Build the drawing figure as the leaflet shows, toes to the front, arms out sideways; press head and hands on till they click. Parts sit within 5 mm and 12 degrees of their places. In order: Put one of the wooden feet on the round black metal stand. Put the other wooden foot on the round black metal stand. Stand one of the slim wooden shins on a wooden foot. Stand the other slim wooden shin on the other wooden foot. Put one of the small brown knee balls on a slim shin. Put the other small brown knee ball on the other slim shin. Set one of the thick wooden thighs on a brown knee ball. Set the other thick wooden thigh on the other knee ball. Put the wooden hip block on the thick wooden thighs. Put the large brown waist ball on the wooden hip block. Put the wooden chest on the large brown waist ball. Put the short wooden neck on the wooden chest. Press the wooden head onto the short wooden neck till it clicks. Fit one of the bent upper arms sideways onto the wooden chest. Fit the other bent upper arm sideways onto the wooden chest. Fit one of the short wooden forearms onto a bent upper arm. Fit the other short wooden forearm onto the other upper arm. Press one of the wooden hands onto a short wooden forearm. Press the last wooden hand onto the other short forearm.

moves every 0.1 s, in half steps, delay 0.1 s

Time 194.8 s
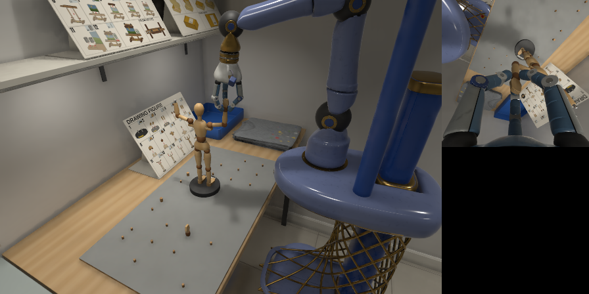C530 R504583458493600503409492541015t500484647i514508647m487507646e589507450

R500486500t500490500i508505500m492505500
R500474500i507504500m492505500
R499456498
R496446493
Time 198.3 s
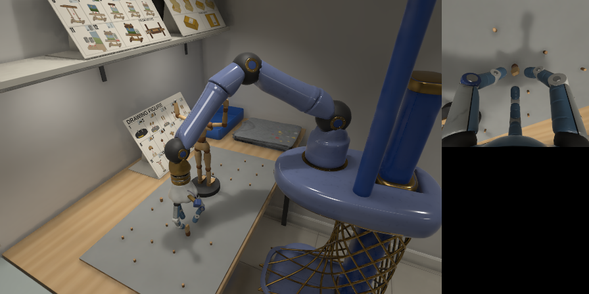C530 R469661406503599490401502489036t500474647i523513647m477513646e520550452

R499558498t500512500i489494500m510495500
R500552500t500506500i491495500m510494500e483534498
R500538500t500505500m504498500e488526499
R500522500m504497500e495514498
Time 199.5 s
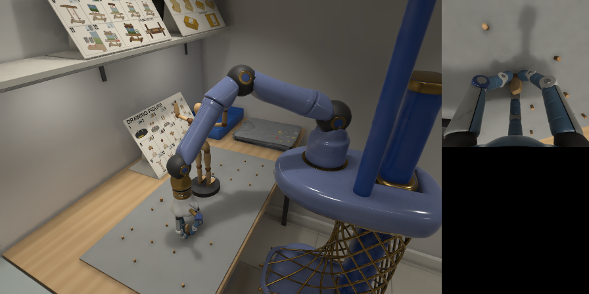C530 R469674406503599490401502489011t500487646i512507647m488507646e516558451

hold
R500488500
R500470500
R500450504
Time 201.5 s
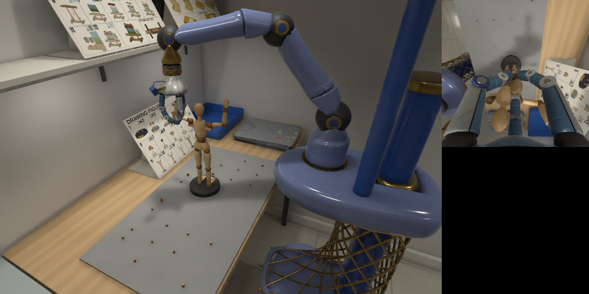C530 R461589455498600491453507588011t500487646i512507647m488507646e544524464

R486410589501546497500
R483442600501540497500
R481478601501532497500
R488510575501520497500
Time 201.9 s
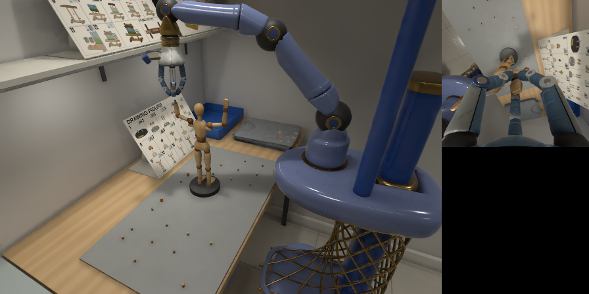C530 R458573474497600492483507598011t500487646i512507647m488507646e540528468

R493528538502510499500
R498526513502506499500
R500514504
hold
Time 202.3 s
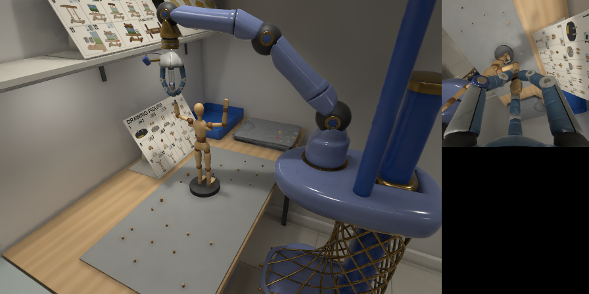C530 R457577481497600493491507599011t500487646i512507647m488507646e537532472

Ri485491491m513495493
hold
hold
hold
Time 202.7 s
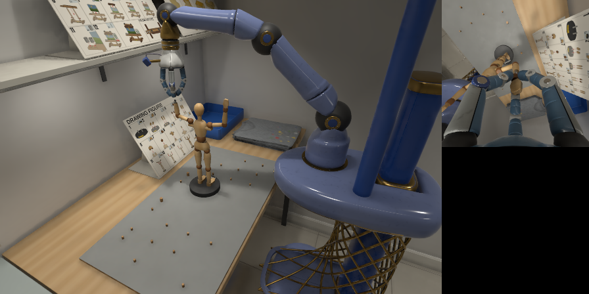C530 R457577481497600493491507599011t500487646i512507647m488507646e537532472

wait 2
R499502503
R499506503502500499500
R499510503503500496500
R499512503503500496500
R499510503
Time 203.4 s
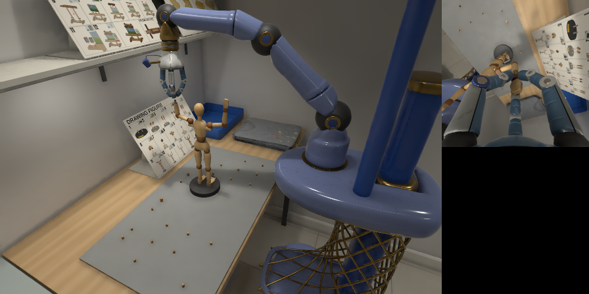C530 R457579482499600494491506599011t500487646i512507647m488507646e536533472

R501508502502500499500
R503506501
R502506499
R500506500
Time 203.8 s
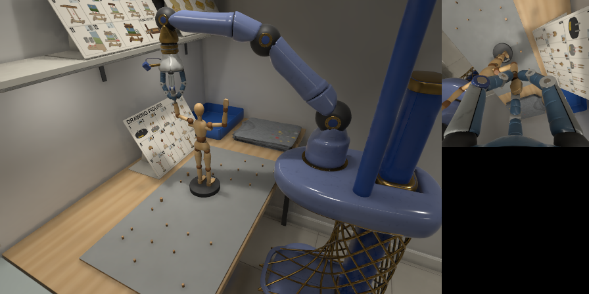C530 R457581482499600495491505599011t500487646i512507647m488507646e536533472

R500508500
R500508500
R502508499
R502508499
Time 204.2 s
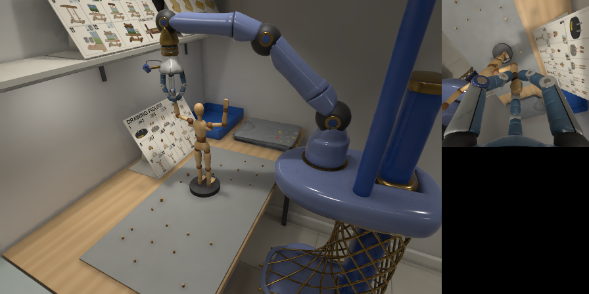C530 R457582482499600495491505599011t500487646i512507647m488507646e537532472

R500508500
R500506500
hold
hold
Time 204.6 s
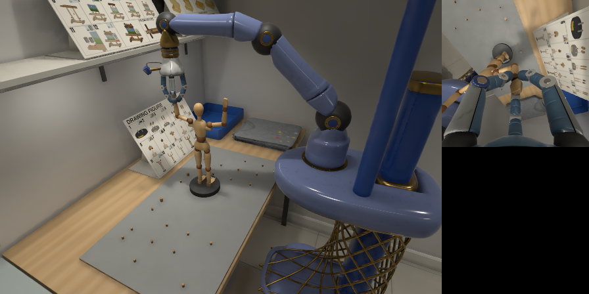C530 R457584482499600495491505599011t500487646i512507647m488507646e537532472

hold
R499512503495500491500
R497522504491500482500
R493530504488500477500
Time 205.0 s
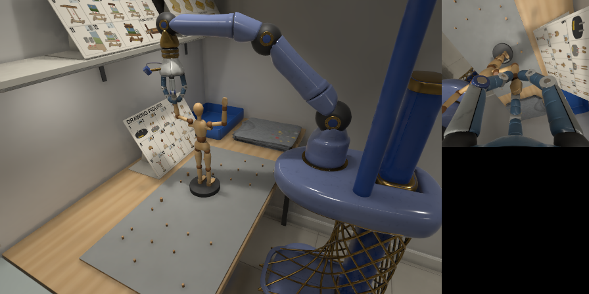C530 R457584482501600494491506599011t500487646i512507647m488507646e535533472

R496528502487500480500
R500520500492500486500
hold
R502502499499500498500t501510495i484492490m512493493
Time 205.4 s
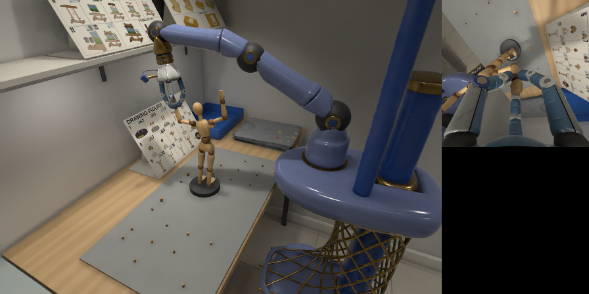C530 R456589482514598486493515599011t500487646i512507647m488508646e525547474

R502500499
hold
hold
hold
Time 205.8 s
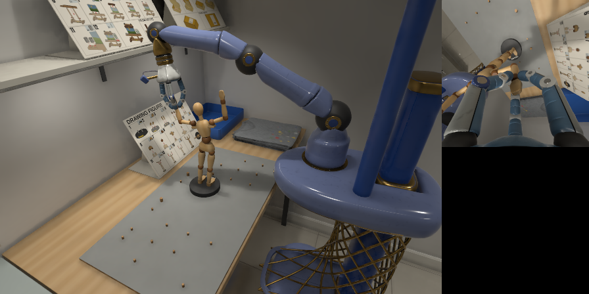C530 R457590482515598486493516599011t500487646i511507646m488507646e524548474

hold
R500490500504500507500
R502482499508500514500
R505476497509500518500
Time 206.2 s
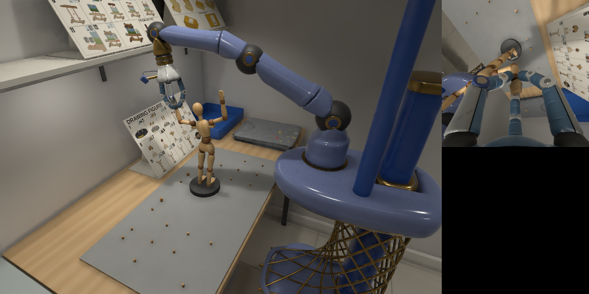C530 R456589482514598487492515599011t500487646i511507646m487507646e526546474

R505476497509500518500
R502480499508500514500
R502484499506500511500t501510495i485491491m514495493
R502490499504500507500
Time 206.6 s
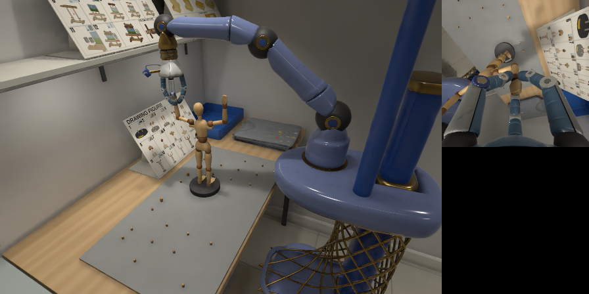C530 R457585482502600493491507599011t500487646i511507646m487507646e535534472

hold
hold
hold
hold
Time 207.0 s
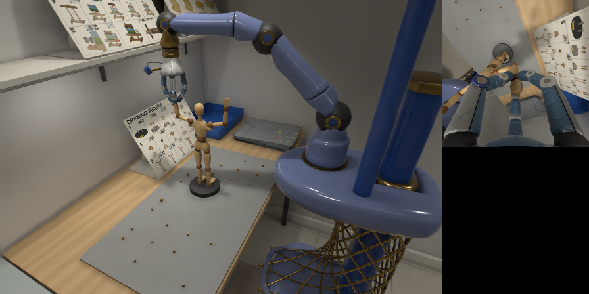C530 R457584482499600495491505599011t500487646i511507646m488507646e537531471

R500500500
hold
Rt500507497i489494494m510496496
R500498500t500502499i497498498m503499499
R500496500t500499500i501500500m499500500
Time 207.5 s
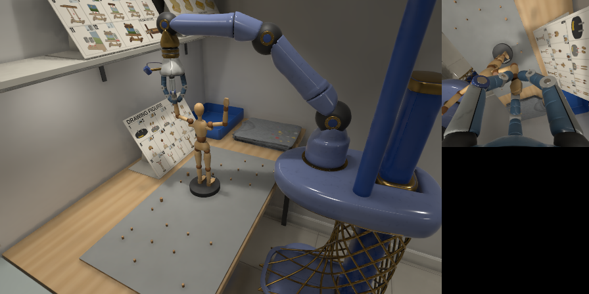C530 R457584482499600494491505599011t500487646i511507647m487507646e537531472

Rt500499500i501500500m499501500
R500496500t500498500i501501500m499501500
R500496500t500498499i501501499m498501499
R500492500t500494499i505503499m495503499
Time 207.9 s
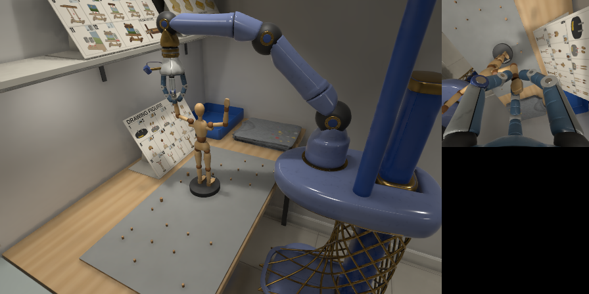C530 R457583482499600494491505599015t500485647i514508647m486508647e537532471

R500484500t500488500i510506500m490506500
R501472502t500488501i510506501
R503452501
R510430497i504502500
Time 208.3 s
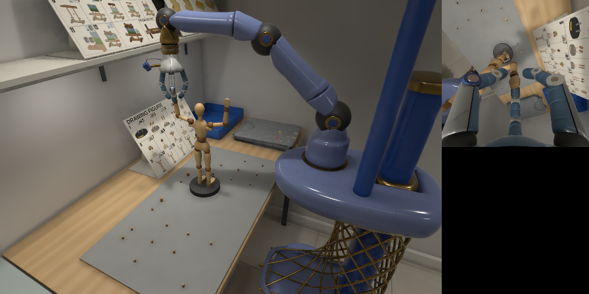C530 R457579482499600495491505599038t500473647i523514647m477514646e536533471

R534410491504500500500
R556404486508500498500m499500500
R560422484508500498500
R545450487
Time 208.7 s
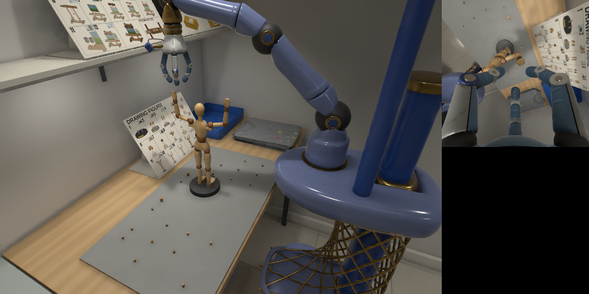C530 R465560480499600498491502600042t500471647i525515647m475514646e540527468

R524478494502500499500
hold
hold
R500500500
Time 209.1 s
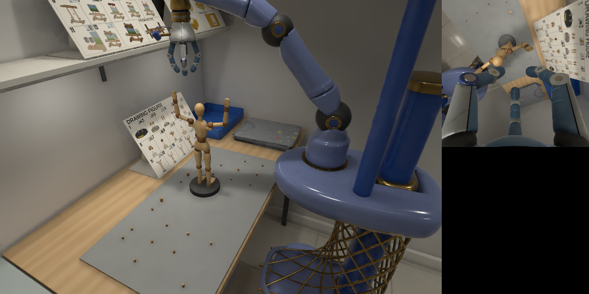C530 R469556479499600500491500600042t500471647i525515647m475514647e544525467

hold
hold
hold
hold
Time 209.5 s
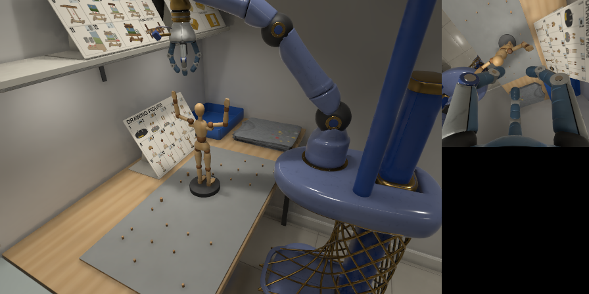C530 R469556479499600500491500600042t500471647i525515647m475514647e543525467

hold
hold
hold
hold
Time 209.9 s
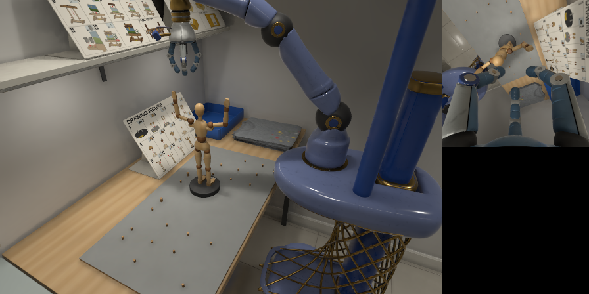C530 R469556479499600500491500600042t500471647i525515647m475514647e543525467

done
